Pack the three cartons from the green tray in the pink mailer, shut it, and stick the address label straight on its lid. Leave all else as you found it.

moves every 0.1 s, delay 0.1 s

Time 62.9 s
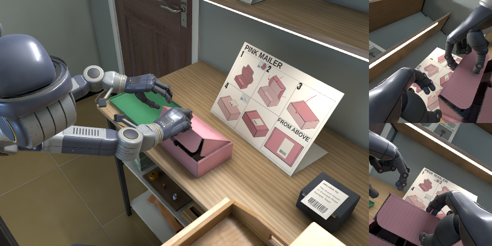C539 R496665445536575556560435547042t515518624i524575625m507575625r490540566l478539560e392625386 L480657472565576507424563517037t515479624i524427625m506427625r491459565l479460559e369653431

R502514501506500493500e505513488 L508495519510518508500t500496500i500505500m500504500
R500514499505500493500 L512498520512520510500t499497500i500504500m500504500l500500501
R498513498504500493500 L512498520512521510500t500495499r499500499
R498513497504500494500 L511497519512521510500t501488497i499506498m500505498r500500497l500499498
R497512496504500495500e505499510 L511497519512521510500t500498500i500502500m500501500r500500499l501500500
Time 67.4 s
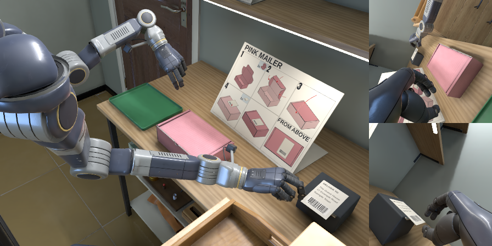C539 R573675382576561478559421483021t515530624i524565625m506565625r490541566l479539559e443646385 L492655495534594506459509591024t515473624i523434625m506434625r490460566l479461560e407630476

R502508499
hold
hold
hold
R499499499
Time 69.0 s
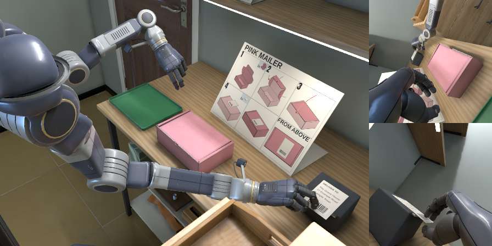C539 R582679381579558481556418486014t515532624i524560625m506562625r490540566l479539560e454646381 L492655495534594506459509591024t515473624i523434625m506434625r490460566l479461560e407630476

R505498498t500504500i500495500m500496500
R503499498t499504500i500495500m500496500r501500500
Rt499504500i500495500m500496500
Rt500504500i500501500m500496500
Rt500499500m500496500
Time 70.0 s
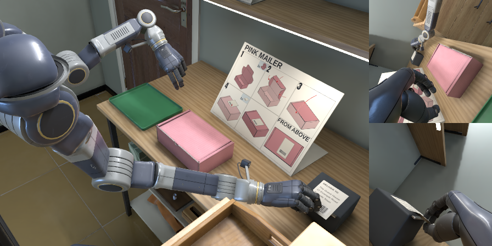C539 R584678380580557481556418486002t515538624i524555626m506556625r491540564l479539558e456645381 L492655495534594506459510591024t515473624i523434625m506434625r490460566l479461560e407630476

R499500499t500510497i499495498r500500497l500500497
R497495500i499494498m499495498
R494488501500500501500t501511496m499494497r499500497l501501498
R491479502500500503500t501511496i499494497m499492496l501501498
R488470504501500505500t501510496i498493497r500501497
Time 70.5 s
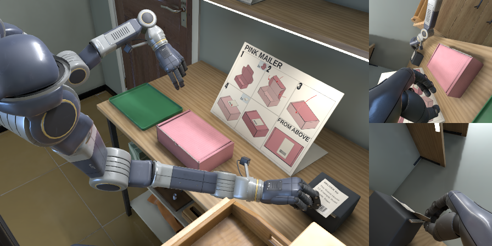C539 R582674380578559481557419486000t515542623i524553625m506554624r490540560l479540554e452646383 L492655495534594506459509591024t515473624i523434625m506434625r490460566l479461560e407630476

R485459506502500508500t501509497m500495498l500501498
R481455508502500510500r500501498
R473463516500499509500
R466476524496499505500r499501499l500501499
R463488530493499501500
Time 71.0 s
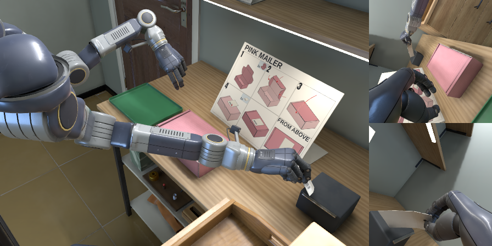C539 R569655389570569482568428487000t515542623i523553625m506554624r490541557l479541552e438630407 L492656495534594506459510591024t515473624i523434625m506434625r490460566l479461560e407630476

R463496533491498498500
R463500535490498497500r500501499
R463501536490498496500
R463501537490498496500
R463501537490498497500
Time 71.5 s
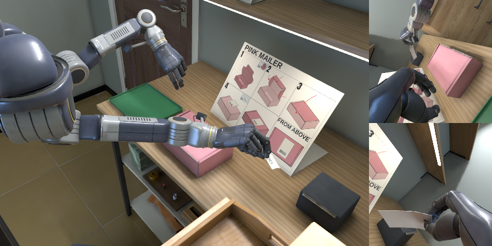C539 R548654408574561474564424503000t515542623i523553625m506554624r490543556l478542551e418630403 L492655495534594506459510591024t515473624i523434625m506434625r490460566l479461560e407630476

R463501536491498497500
R463501536491498496500
R463501536490498496500
R463501537490497496500
R464501537491497496500
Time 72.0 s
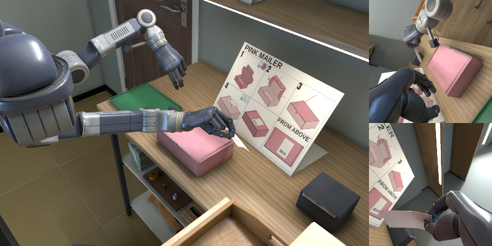C539 R527654429580551467558422521000t515542623i523553625m506554624r490543556l478542551e407627399 L491655495534594506459510591024t515473624i523434625m506434625r490460566l479461560e407629476

R463500536491498497500
R463501536490498497500t500509497
R464501535491497497500
R470500529492498497500
R477500521494498498500
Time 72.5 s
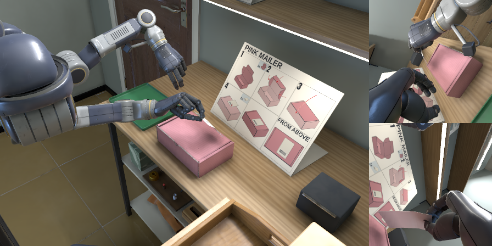C539 R508654449584539463552423537000t515542623i523553625m506554624r490543556l478542551e404624400 L491655495534594506459510591024t515473624i523434625m506434625r490460566l479461560e407629477

R488500511497499499500
R496500503
hold
hold
hold
hold
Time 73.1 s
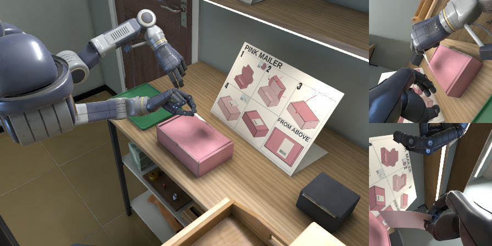C539 R505654452585537463551423539000t515542623i523553625m506554624r490543556l478542551e405624401 L491655495534594506459510591024t515473624i523434625m506434625r490460566l479461560e407629476

R500500498
R501500498
R501500498
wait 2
R503505500500498500500
R506511502500497500500
R506511501501498500500
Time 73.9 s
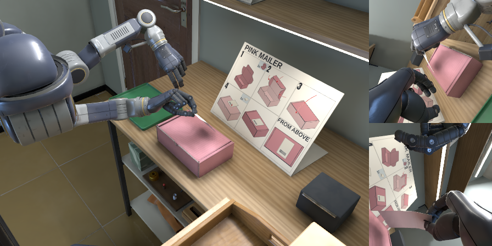C539 R506656452586537464550424541000t515542623i523553625m506554624r490543556l478542551e406625401 L491655495534594506459510591024t515473624i523434625m506434625r490460566l479461560e407630476

R503510499 L501500497
R498509497 L507503488499502499500
R494508495 L515507478497503498500
R492509493 L522511469495504497500
R492511491 L526513463494505497500
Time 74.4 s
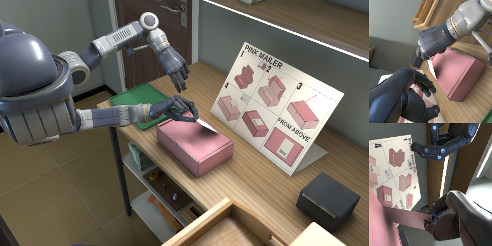C539 R505661452586537465550423541000t515542623i523553625m506554624r490543556l478542551e408627399 L496658489536593501462514591024t515473624i523434625m506434625r490460566l479461560e410630474

R492514492 L528514460494506497500
R492516493t499508497 L528514461494505496500
R494516494 L522513465495503497500
R495516496 L517512469497502498500
R496515497 L513511471
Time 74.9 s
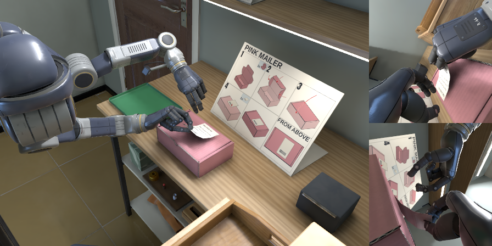C539 R502670448586537466550423541000t515542623i523553625m506554624r490543556l478542551e409630397 L511666469540591488471525592024t515473624i523434625m506434625r490460566l479461560e418628467

R498512497 L511511472
R499506498 L510511474
L508509478
R500500499 L504505487
L501501495
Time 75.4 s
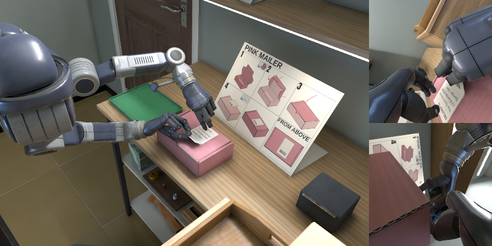C539 R501675448586537466550423541000t515542623i523553625m506554624r490543556l478542551e411631397 L517672455541590488471526592024t515473624i523434625m506434625r490460566l479461560e420629462

hold
L499499499
hold
hold
hold
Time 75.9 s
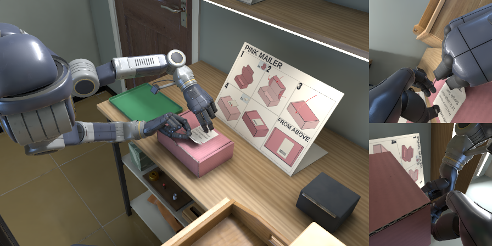C539 R501675448586537465550423541000t515542623i523553625m506554624r490543556l478542551e411631397 L517672455541590488471526592024t515473624i523434625m506434625r490460566l479461560e420629461

R500499499
hold
hold
R500499498500499500500 L503504495
R500499498500498500500 L506509492
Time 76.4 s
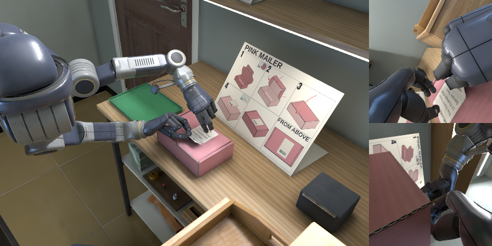C539 R501675448586538466550423541000t515542623i523553625m506554624r490543556l478542551e411631397 L517672455541590488471526592024t515473624i523434625m506434625r490460566l479461560e421629461

L504510493
L502508496
R501499498 L500505498
Lt501501501
Lt502502501
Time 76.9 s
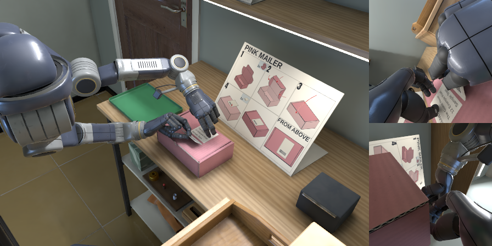C539 R501674448587538467549423542000t515542623i523552625m506554624r490543556l478542551e411632396 L519675453542590488471526592022t513471623i523434625m506434625r490460566l479461560e422628460

R500499498 Lt502503501
Lt503503501
Lt503504501
hold
Lt503505502
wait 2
R500500499 Lt503505501
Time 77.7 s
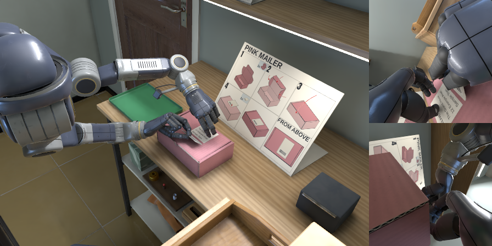C539 R501674448587538467549423542000t515542623i523552625m506554624r490543556l478542551e411632396 L519675453542590488471526592022t515471624i523434625m506434625r490460566l479461560e422628460

hold
Lt503506501
hold
hold
Lt503506501
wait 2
Ri499494498 Lt504506501
Rt499504499i500497499m500498499
Rt500499500i500501500m500501500
Rt500498500i500502500m500502500 Lt504507501
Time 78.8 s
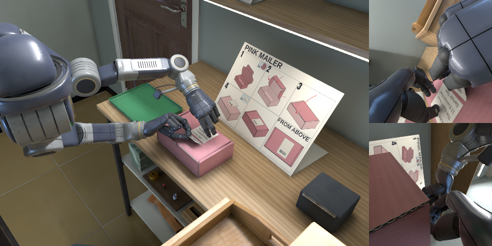C539 R501675448587537467549423541000t515542623i524553625m506554624r490543556l478542551e411632396 L519675453542590488471526592023t515472624i523434625m506434625r490460566l479461560e422628460

Rt500497500i500503500m500503500
Rt500496500i500504500m500504500
Rt500493500i500506500m500505500r500499502l500499501
Rt500492501i500505500m500504501r500497503l501497503
Rt500492501r500498506l500498505
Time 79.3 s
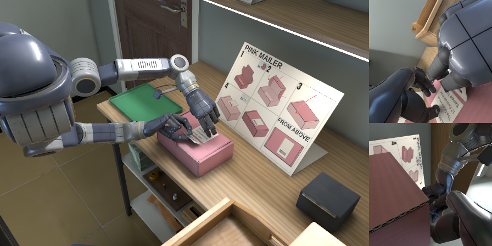C539 R501675448587537467549423541008t515536623i523559625m506560624r490542557l478541552e411632396 L519675453542590488471526592024t515473624i523434625m506434625r490460566l479461560e422628460

Rt500493501i500502500l500499503
Rm500501500r500500503l500500502
R500500498t499497501r500500502l501500502
R499500497r500500502
R499500496r500500502l500500502
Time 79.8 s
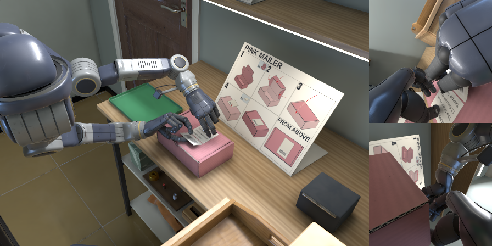C539 R501674448587537467549423541016t516531624i523562625m506562625r490540563l479539557e411632396 L519675453542590488471526592024t515473624i523434625m506434625r490460566l479461560e422628460

R498500496t498497501r500500502l500500502 Lt504507502
R497500496t497497501
R496500496
R494500494t495496500
R491499491
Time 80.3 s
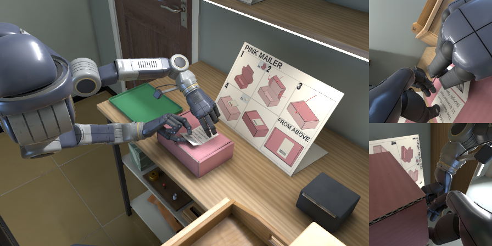C539 R500675447587537467549423541014t518533625i523562625m506562625r490540566l478539559e409632395 L519675453542590488471526592024t516472625i523434625m506434625r490460566l479461560e422628460

R487498489t495496500
R484497488t500501500 Lt503507501
R484496487t502503500
R484496487
R488497490 Lt503507501
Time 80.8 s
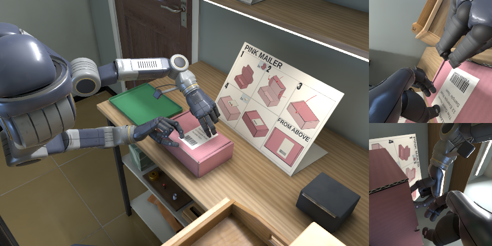C539 R492673440587538467549423542016t514531625i523562625m506562625r490540566l478539559e401632387 L519675453542590488471526592024t515473625i523434625m506434625r490460566l479461560e422628460

hold
R499500499
R500500500
hold
hold
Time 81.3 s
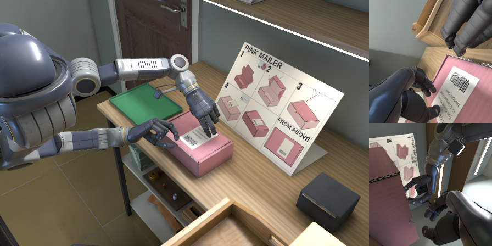C539 R490673439587538467549423541015t514532625i523562625m506562625r490540566l478539559e399632386 L519675453542590488471526592024t515473624i523434625m506434625r490460566l479461560e422628460

R509494491t501495500i500505501m500505500 L493506496
R518489481499501501500t501496500 L488505492499499501500
R523485475499502501500t500489500i500512500m500511500 L487505491t505506501
R526483473500501502500i500509500 L488505491500499501500
R528483474502498503500m500506500 L489505492t507503501
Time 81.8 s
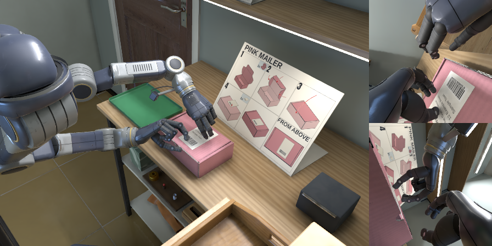C539 R500667429585539465551425542036t515522625i524573625m506572625r490540566l478539559e396632382 L516675450542590489470526592027t512476625i523434625m506434625r490460566l479461560e417633459

R528484475503496503500e493498492 L491505493
R528484476503495503500e493494500 L491505493t508501500
R528484476503495504500e495493504 L491505493t509500500
R528484475503494504500e498496505 L491505493t509499500
R527484475503494504500 L491505493
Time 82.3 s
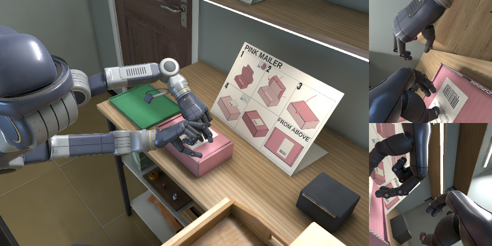C539 R516659416585547475553427542040t515520625i524574626m506574625r490540566l478539559e393629381 L512675447542590489470525592026t514475624i523434625m506434625r490460566l479461560e413637457

R525486477503495504500 L491505493t508500501
R521488482502496503500 L491505493
R512493489 L491505494
L491505494
R499499500 L491505493
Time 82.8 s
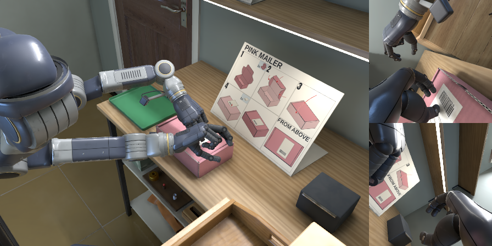C539 R525654408583552481554428543040t515520625i524574626m506574625r490540566l478539559e396632380 L509675444542590489470525592023t515472624i523434625m506434625r490460566l479461560e410640455

L491505493
L491505493
L491505493
L490505493
L491505494
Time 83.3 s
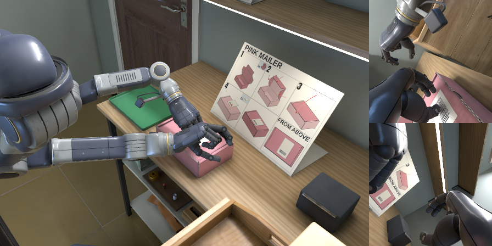C539 R525654409584552481554428543040t515520625i524574626m506574625r490540566l478539559e396632380 L505675442542590489470525592023t515472624i523434625m506434625r490460566l479461560e406642454

L494504495
L496504497t506503500
hold
hold
hold
L496492498t505508501i500495500m500495500
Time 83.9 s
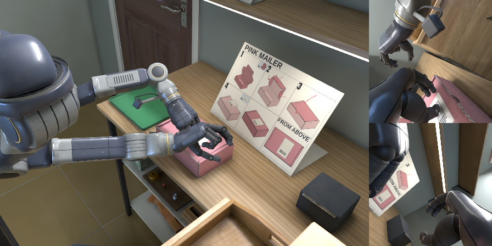C539 R525654409584552481554428543040t515520625i524574626m506574625r490540566l478539559e396632380 L504676441542590489470526592024t516472624i523434625m506434625r490460566l479461560e405643453

L493480500501501500500t505510501
L483474510505501499500t499511500i500491500m500491500
L470477519509501499500t495505500
L464482524511501498500t495501500
L462485526512502498500
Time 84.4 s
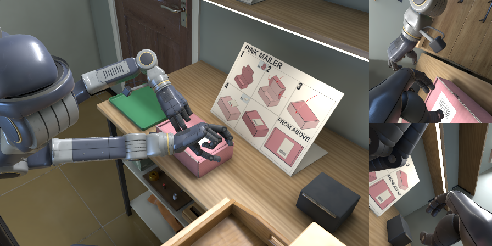C539 R525654409584552481554428544040t515520625i524574626m506574625r490540566l478539559e396632380 L493664448543590499472515595045t516484625i523424626m506424625r490460566l479461560e398646454

L461486527512502498500
L461487528512502498500
L462488528513502499500
L463488526513502499500
L468489522511502499500
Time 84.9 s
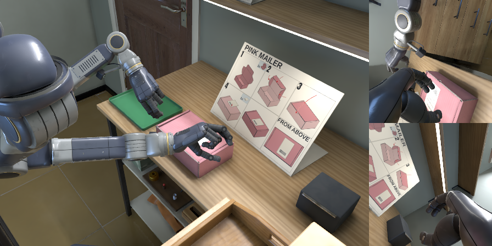C539 R525654409584552481554428544040t515520625i524574626m506574625r490540566l478539559e396632380 L472657464548586518475493597044t515483625i523424626m506424625r490460566l479461560e388649452

L475492517508501499500
L486496509
hold
L500499499501501501500
hold
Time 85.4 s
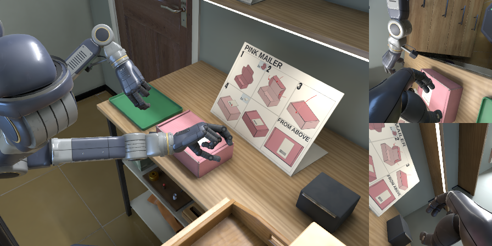C539 R525654409584552481554428544040t515520625i524574626m506574625r490540566l478539559e396632380 L465655469549584524477486596044t515483625i523424626m506424625r490460566l479461560e385650452

hold
hold
hold
hold
hold
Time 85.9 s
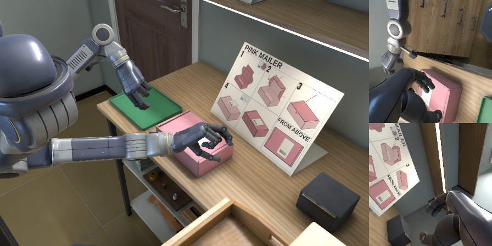C539 R525654409584552481554428544040t515520625i524574626m506574625r490540566l478539559e396632380 L465655469548584524477486596044t515483625i523424626m506424625r490460566l479461560e386650452

hold
hold
hold
hold
hold
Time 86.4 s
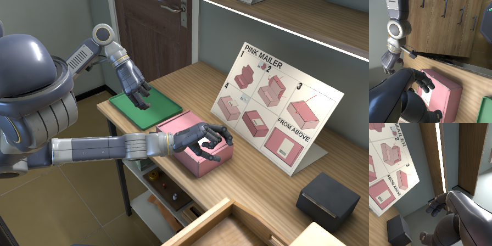C539 R525654409584552481554428544040t515520625i524574626m506574625r490540566l478539559e396632380 L465655469548584524477486596044t515483625i523424626m506424625r490460566l479461560e386650452

done
